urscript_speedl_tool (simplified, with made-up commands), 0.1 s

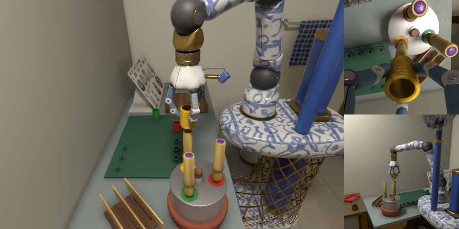R 30 300 470, 0 100 0, -69 0 -72, 35, tips 0 -25 145, 22 13 146, -22 13 146. Camera 692, -3 54 84, 100 5 0

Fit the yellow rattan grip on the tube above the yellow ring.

speedl(in_tool([-0.008, 0.007, 0.070, 0.00, 0.00, 0.00]), a=5)
rq_move(219)
set_thumb([0.000, 0.000, 0.000])
set_index([0.000, 0.000, 0.000])
set_middle([0.000, 0.000, 0.000])
